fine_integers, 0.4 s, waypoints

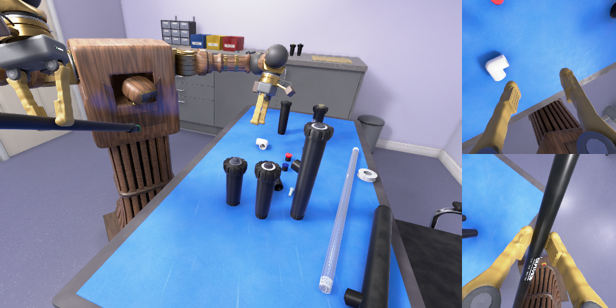R 543 -212 266, 45 0 -89, -46 -86 -23, 20. L 437 328 130, 9 -30 -95, 51 -80 31, 60. Camera 999 -163 418, -71 49 -50, 54 84 4
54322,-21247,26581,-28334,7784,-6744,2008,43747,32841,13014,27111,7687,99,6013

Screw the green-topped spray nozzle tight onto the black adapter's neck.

54244,-21131,27081,-30684,-756,-7566,45,42294,38546,7661,29725,9922,196,6012
